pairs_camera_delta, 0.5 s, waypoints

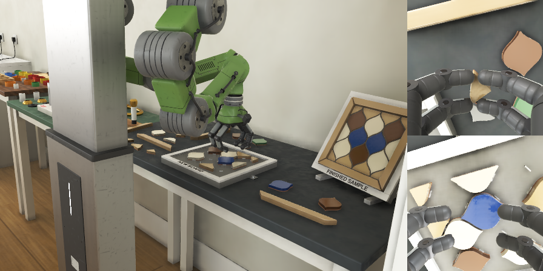R 88 46 1251, -3 96 29, -87 13 -48, 47, tips 19 -32 131, 18 31 131, -18 32 131, -18 -32 131. L 95 -34 1521, -3 96 29, 88 -12 47, 3, tips 18 10 130, 18 -9 130, -18 -10 131, -18 10 131. Base. Camera 463, 3 -96 -29

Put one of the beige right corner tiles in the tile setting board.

R: position x=+37 y=+0 z=+4 rotation rx=-1.0 ry=+31.5 rz=+10.0 thumb thumb_x=+0 thumb_y=+0 thumb_z=+0 index index_x=+0 index_y=+0 index_z=+0 middle middle_x=+0 middle_y=-1 middle_z=+0 ring ring_x=+0 ring_y=-1 ring_z=+0 | L: position x=-1 y=+0 z=-2 rotation rx=-0.1 ry=+1.4 rz=+0.5 grip=-3 thumb thumb_x=+0 thumb_y=-4 thumb_z=-3 index index_x=+0 index_y=+7 index_z=-4 middle middle_x=+0 middle_y=+8 middle_z=-4 ring ring_x=+0 ring_y=-8 ring_z=-4 | base forward=+0 left=+0 turn_left=+0.0
